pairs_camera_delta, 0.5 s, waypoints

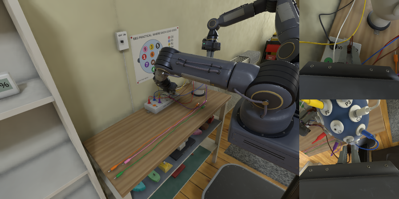R 394 -252 999, -5 98 19, 95 -1 31, 10. L 169 -61 1093, 48 34 81, 79 23 -56, 10. Base. Camera 577, -9 -86 -50

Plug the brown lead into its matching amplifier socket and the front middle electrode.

R: position x=-3 y=+8 z=+11 rotation rx=+0.0 ry=-0.2 rz=+0.1 grip=-10 | L: position x=+2 y=+14 z=+6 rotation rx=-0.1 ry=+0.1 rz=+0.1 grip=-10
